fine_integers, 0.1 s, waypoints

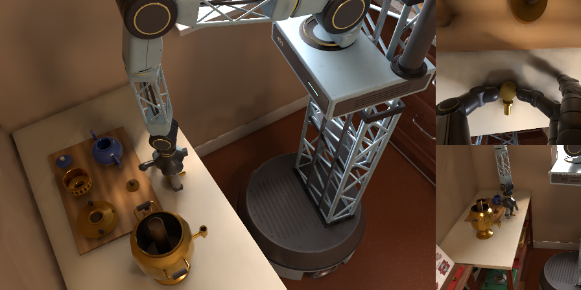R 570 -23 789, 1 -6 -100, 3 -100 6, 31, tips 0 -29 157, 30 104 172, 0 25 160, -30 104 172. Camera 646 802 2077, -17 -56 -81, -94 34 -4
56996,-2259,78875,30814,472,142,3101,0,-2923,15747,3034,10362,17201,0,2509,16023,-3034,10446,17166

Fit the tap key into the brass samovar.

56910,-2292,79504,30947,431,973,1643,0,-2613,15672,3034,9985,17388,0,1855,15819,-3034,10062,17354
